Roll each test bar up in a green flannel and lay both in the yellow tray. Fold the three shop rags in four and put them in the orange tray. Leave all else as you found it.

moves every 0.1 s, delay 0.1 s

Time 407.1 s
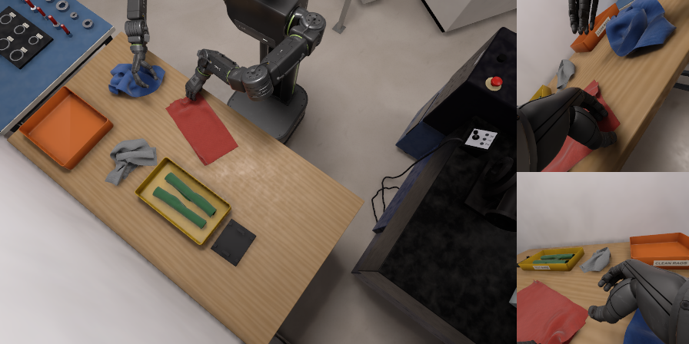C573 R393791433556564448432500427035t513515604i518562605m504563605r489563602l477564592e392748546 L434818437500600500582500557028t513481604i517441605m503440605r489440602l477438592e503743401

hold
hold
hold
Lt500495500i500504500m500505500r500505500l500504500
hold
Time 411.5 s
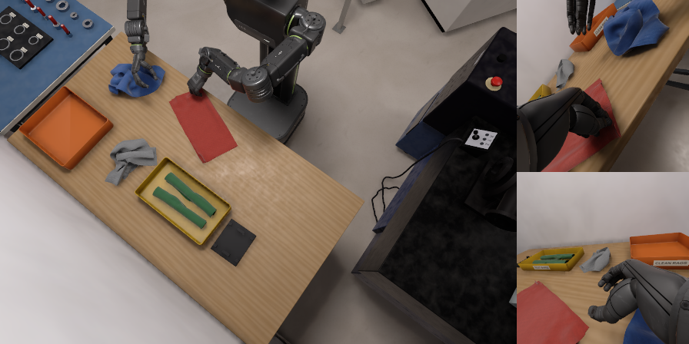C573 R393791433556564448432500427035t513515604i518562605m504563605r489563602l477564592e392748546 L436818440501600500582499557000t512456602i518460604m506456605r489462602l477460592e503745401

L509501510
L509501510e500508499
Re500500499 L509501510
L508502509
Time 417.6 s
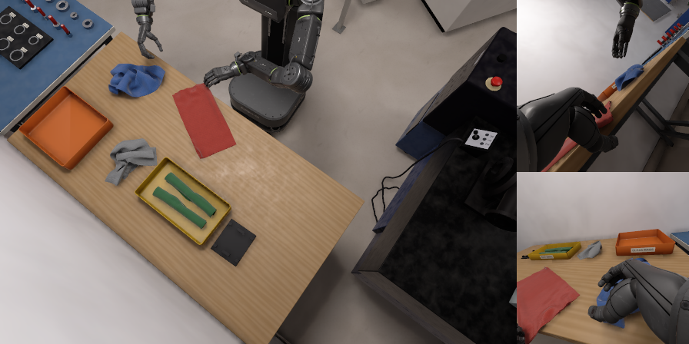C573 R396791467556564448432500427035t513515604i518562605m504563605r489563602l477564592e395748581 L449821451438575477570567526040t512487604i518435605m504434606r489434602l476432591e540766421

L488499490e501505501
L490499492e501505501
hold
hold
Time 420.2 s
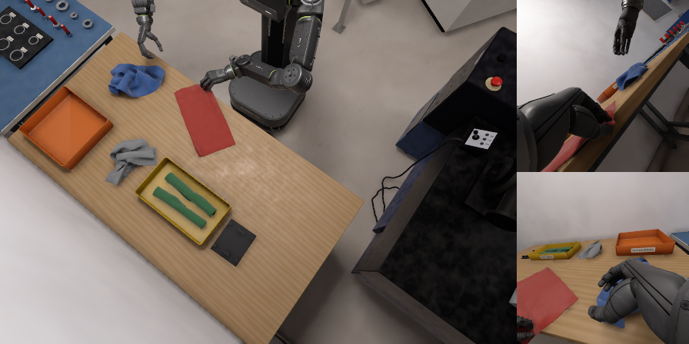C573 R396791467556564448432500427035t513515604i518562605m504563605r489563602l477564592e395748580 L444820447437574476569567526005t512469606i518455606m504446605r490451603l477460592e540769422

Lt502481493i499512495m500504499r500503499l500497500
Lt505468484i498520491m500508497r500505498l500498500
Lt507460474i496525486m500511495r500506497
Lt509462475
Lt510465477m501511496r501505498
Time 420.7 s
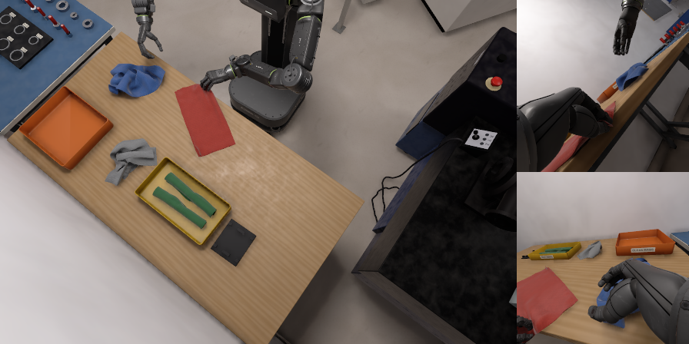C573 R396791467556564448432500427035t513515604i518562605m504563605r489563602l477564592e395748580 L444820447437574476569567526000t508463604i519459605m503447604r489452602l477458592e540769422

Li496520488r501504499
hold
Li497519489
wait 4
L501502501
hold
hold
hold
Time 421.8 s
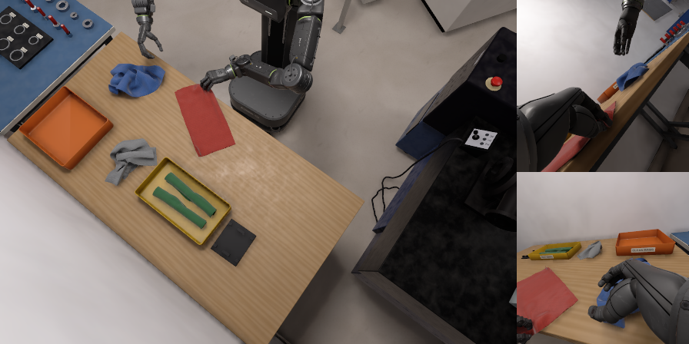C573 R396791467556564448432500427035t513515604i518562605m504563605r489563602l477564592e395748580 L444820447437574476569567526000t506460602i518461604m504447604r489452602l477458592e540769422

L501499500
L501495500
L500493500
L500490499
L500483497501500498500
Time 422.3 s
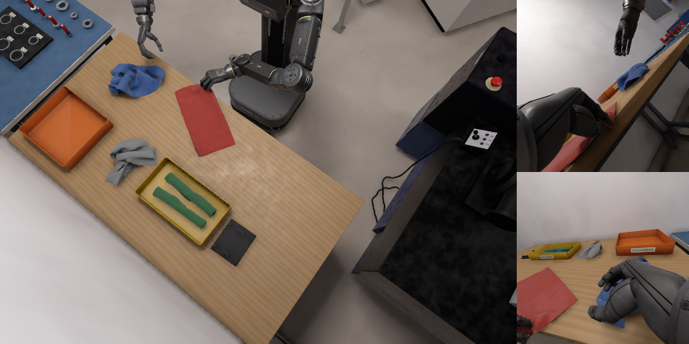C573 R396791467556564448432500427035t513515604i518562605m504563605r489563602l477564592e395748581 L444819447437574476570567526000t505460602i518461604m504448604r490453602l477458592e540768421

L499476496502500495500e499474495
L498472495503500493500e497467495
L497472495503500492500e497467496
L498480497e497476498
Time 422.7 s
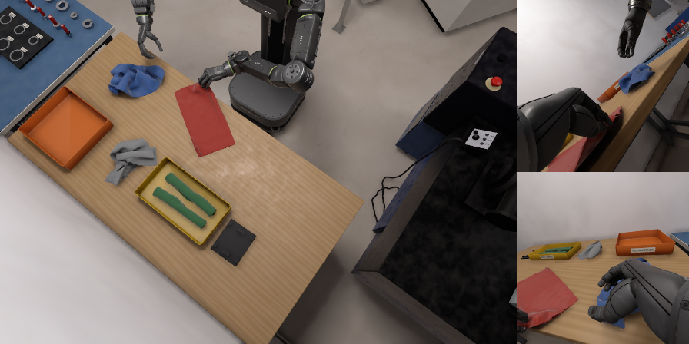C573 R396791467556564448432500427035t513515604i518562605m504563605r489563602l477564592e395748581 L443811445442578478573562528000t505460602i518461604m504448604r490453602l477458592e540758419

L500489499
hold
hold
hold
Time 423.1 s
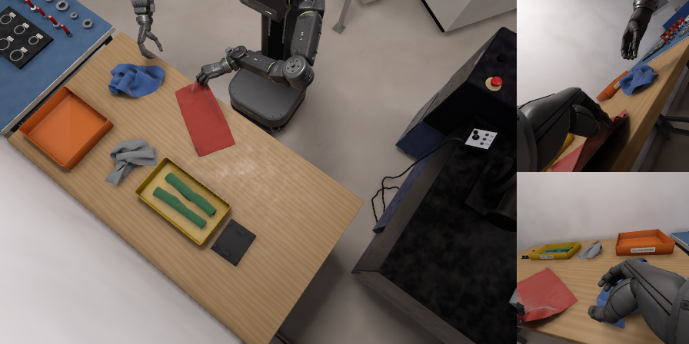C573 R396791467556564448432500427035t513515604i518562605m504563605r489563602l477564592e395748581 L443807445445581479576559529000t505460602i518461604m504448604r490453602l477458592e540754419

R503500498499501499500t500495500i500506500m500505500r500506500l501505500 L498487497502500498500
R504501496498501498500 L496475493505500496500
R505502494498502498500l500504500 L494465491506501495500e504465499
R506502493498502498500l500502500 L493463491507501495500e502459501
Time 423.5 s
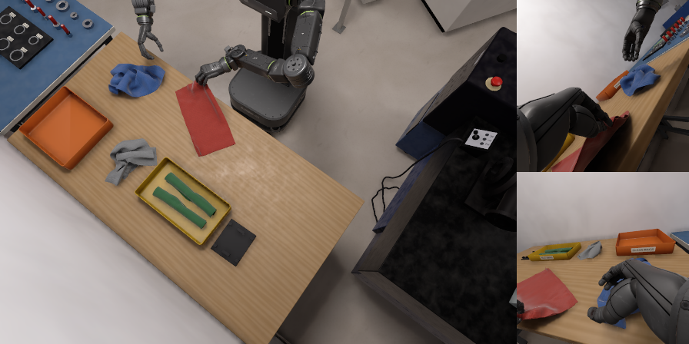C573 R396791466556563446431500428043t513512604i518567605m504567605r489568602l478569592e394748580 L442803443447583482577556531000t505460602i518461604m504448604r490453602l477458592e541748419

R506502492497502497500 L493462491507501495500
R506502493497502497500 L493462490507500495500
R506502494497502498500 L493464491506501495500
R507502494498502498500 L493467491506501496500
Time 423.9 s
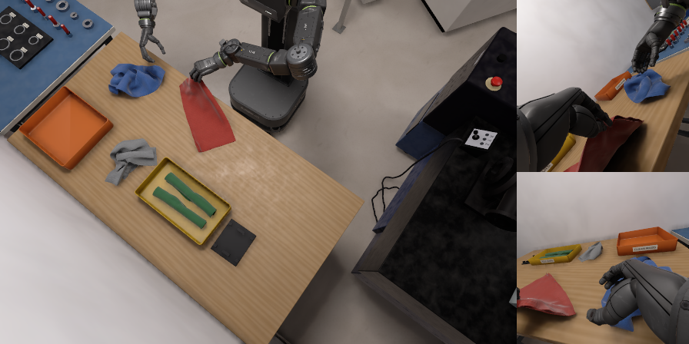C573 R398792464557559443429500429045t513511604i518568605m504568605r489568602l477570592e394747577 L439790440452587490581548534000t505460602i518461604m504448604r490453602l477458592e541734420

R508502494498502498500 L493468491506501497500
R508502494 L492469491507501498500e501470509
R508502495498502499500 L492469492507501499500e499469511
R508502495498502499500 L492469492507501498500e499469512
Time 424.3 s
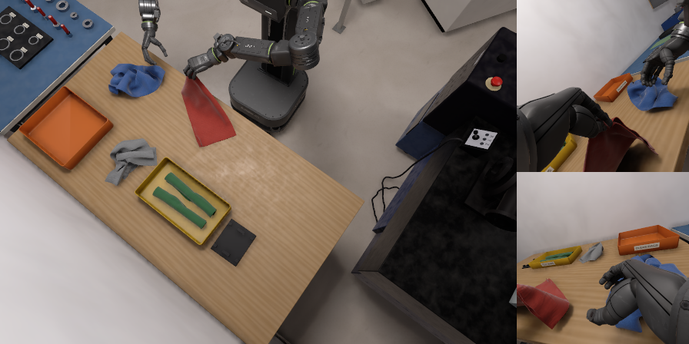C573 R400793461557557441428500431045t513511604i518568605m504568605r489568602l477570592e393749576 L436779437456590497583542536000t505460602i518461604m504448604r490453602l477458592e542724423

R508502495498502499500 L493468492506501498500e498468514
R507502495498502498500 L493468491506501498500e497467516
R507502495 L493469491506501498500e494465520
R507503495499502499500 L493470492506501499500e492464523
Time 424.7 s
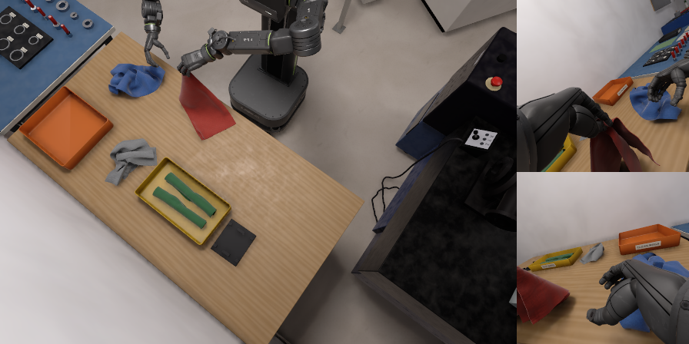C573 R402794459557554438426500432045t513511604i518568605m504568605r489568602l477570592e393751574 L433769435458591505585537538000t505460602i518461604m504448604r490453602l477458592e541712428

R506502497499501499500 L495478495e493474518
L498487497502500500500e496486510
R502499500 L501496499e498496503
hold
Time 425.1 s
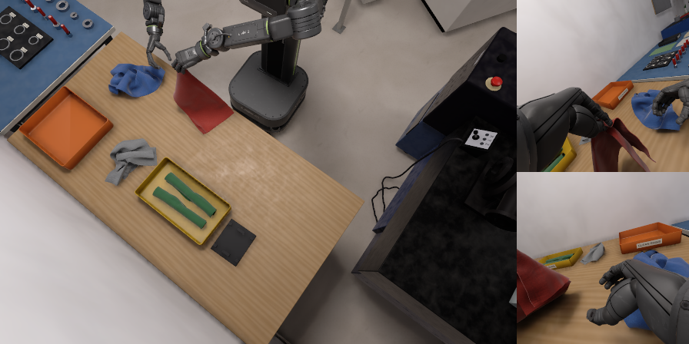C573 R404795458557553437426500433045t513511604i518568605m504568605r489568602l477570592e392752574 L431762433459591510585534539000t505460602i518462604m504448604r490453602l477458592e540705433

hold
hold
hold
hold
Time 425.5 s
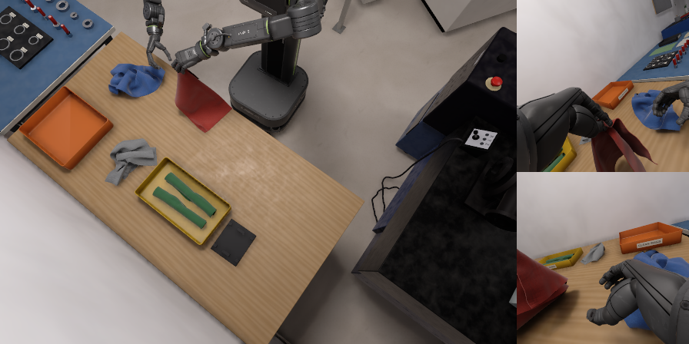C573 R404795458557553437426500433045t513511604i518568605m504568605r489568602l477570592e393752574 L431762433459591510585534539000t505460602i518462604m504448604r490453602l477458592e540705433

hold
hold
hold
hold
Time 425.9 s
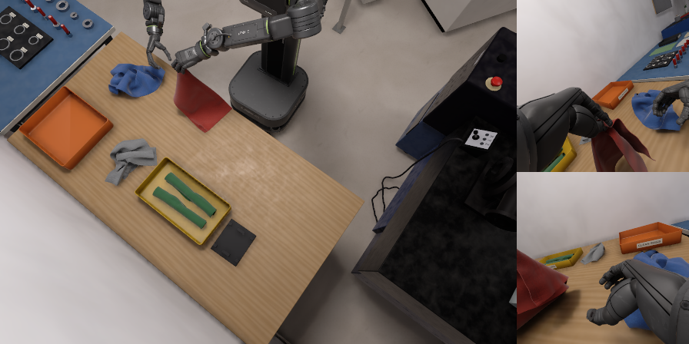C573 R404795458557553437426500433045t513511604i518568605m504568605r489568602l477570592e393752574 L431762433459591510585534539000t505460602i518462604m504448604r490453602l477458592e540705433

hold
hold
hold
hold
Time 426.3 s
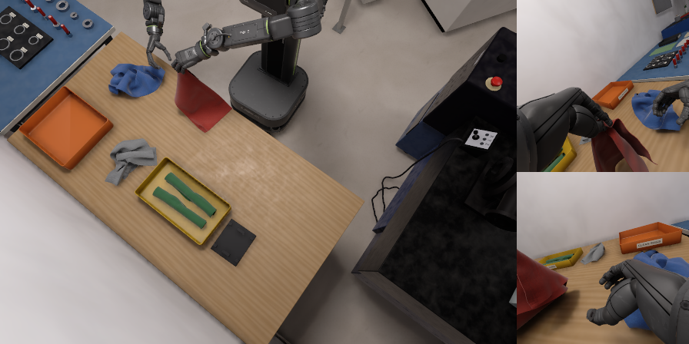C573 R404795458557553437426500433045t513511604i518568605m504568605r489568602l477570592e393752574 L431762433459591510585534539000t505460602i518462604m504448604r490453602l477458592e540705433

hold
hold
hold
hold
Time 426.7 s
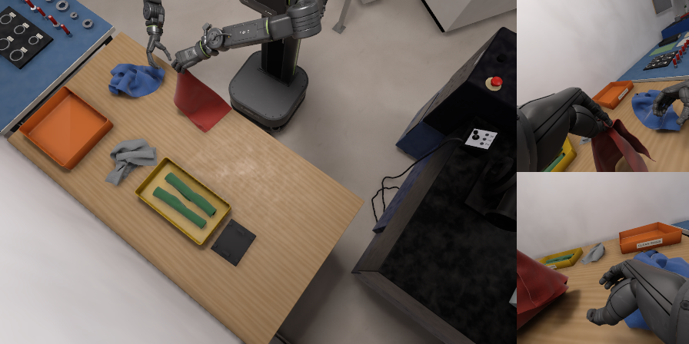C573 R404795458557553437426500433045t513511604i518568605m504568605r489568602l477570592e393752574 L431762433459591510585534539000t505460602i518462604m504448604r490453602l477458592e540705433

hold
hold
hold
R502498494500503500500t500497500i500503500m500503500r500503500l500503500 L498499492500495500500
R502496489500505500500t500491500i500509500m500509500r500509500l500508499 L493499484500490500500
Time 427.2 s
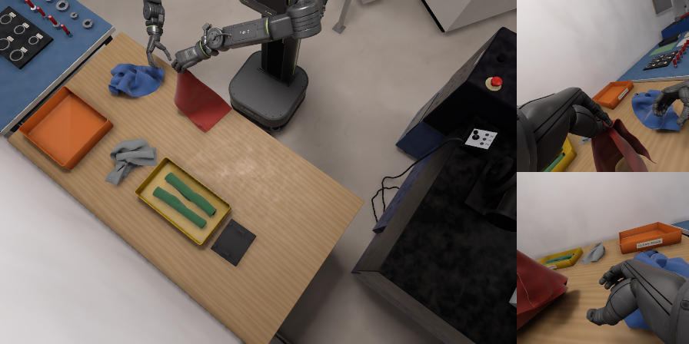C573 R403795458557553437425500433045t513511604i518568605m504568605r489568602l477570592e392753573 L431762433459591509585534540000t505460602i518462604m504448604r490453602l477458592e539705433

R502495485500507501500t500490500i500509500m500510500r500510500l500508499 L489499478500486500500
R502494483500507501500t500493500 L488499477500485500500
R502494483500507500500l500502499 L488498477500484501500
R502494483500507500500 L488497477500484501500e482504504
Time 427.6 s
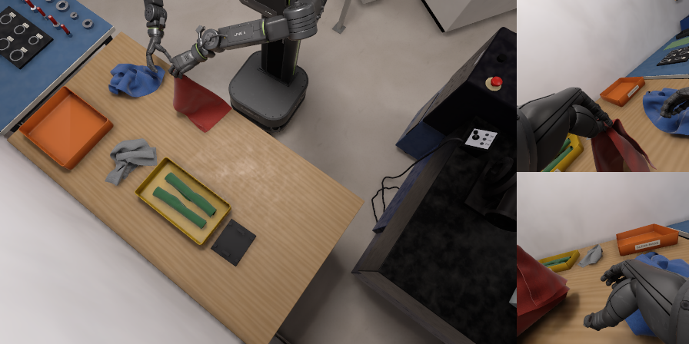C573 R403794453552554433421500439063t513502604i518577605m503578605r489578603l477578591e392754570 L427762426459591504579534551000t505460602i518462604m504448604r490453602l477458592e536707433

R502494484500507500500 L488497476500484501500
R502494484499508500500 L488498476499484500500e480508503
R502494484499508500500l499502499 L488498476499485500500e481514499
R502494483500508500500 L487498477499485500500e481518497
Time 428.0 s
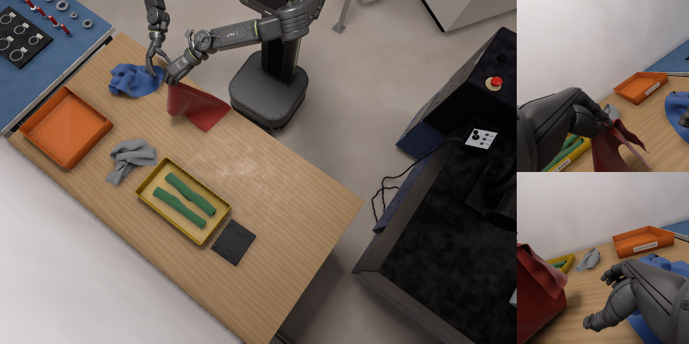C573 R404792447546553429416500446065t513501604i518578605m503578605r489579602l478577591e390757563 L422762416458591495567534566000t505460602i518462604m504448604r490453602l477458592e528710434

R502495483500507501500 L488498476500484500500e480519498
R502494484500507501500 L488498478500485501500
R502496490 L493499485500489501500i497519489
L497499493
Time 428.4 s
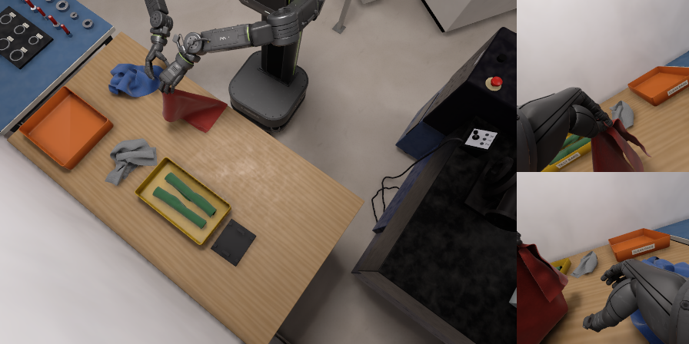C573 R404790441539553425411500454065t513501604i518578605m503578605r489579602l478576591e390758557 L417761408460591488554534577000t505460602i518462604m504448604r490453602l477458592e522715434

hold
hold
hold
R501499500
